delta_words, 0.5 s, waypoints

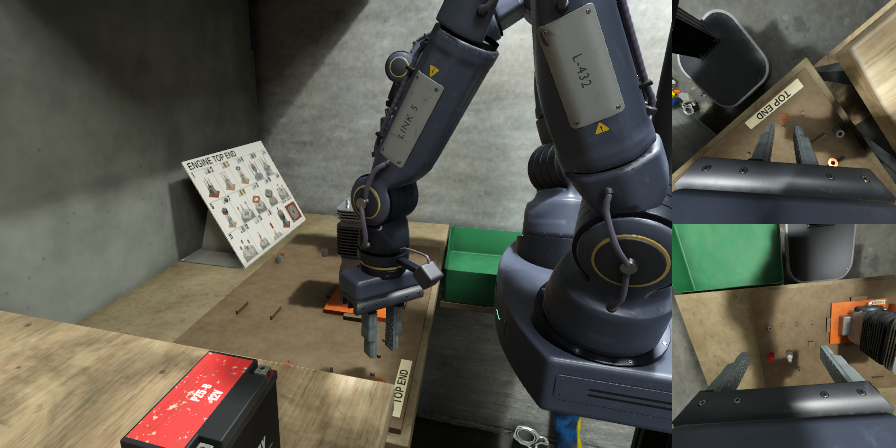R 150 191 1037, 0 100 0, -29 0 -96, 102. L 62 364 544, 0 100 0, -88 0 -47, 26. Base. Camera 1242, 0 31 95, 100 1 0

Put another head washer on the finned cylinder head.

R right 0 L down 57 away 2 tipaway 0 B500500500
